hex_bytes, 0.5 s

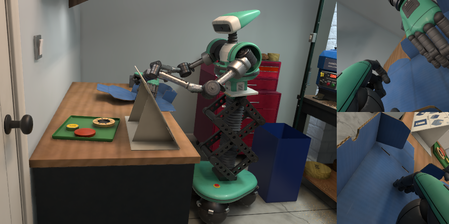R -67 450 1856, -14 99 -5, 12 -3 -99, 96, tips 13 -15 122, 21 105 125, 4 104 125, -12 107 122, -28 105 102. L -168 377 1736, -48 85 21, 28 38 -88, 29, tips 13 -16 107, 16 -78 107, 6 -43 74, -10 -40 66, -21 -39 59. Base. Camera 1303, 2 28 96, 100 -8 0

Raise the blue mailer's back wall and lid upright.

8008008008008008000008008008008008008008008008008008008008008008009B88066A28037BC814B0282E7FC7FC800800800800800800800800800800800800800800800
